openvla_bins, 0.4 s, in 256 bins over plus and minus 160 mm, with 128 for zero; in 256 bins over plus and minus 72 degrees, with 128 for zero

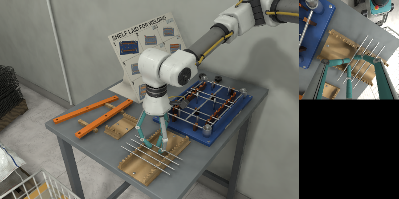R 26 150 891, 3 84 54, -63 44 -64, 20, tips 0 -2 198, 19 12 200, -21 12 200. Base. Camera 640, -3 -84 -55

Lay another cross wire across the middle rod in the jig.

135 95 118 130 129 126 4 128 128 128 128 128 128 131 127 127 128 128 128
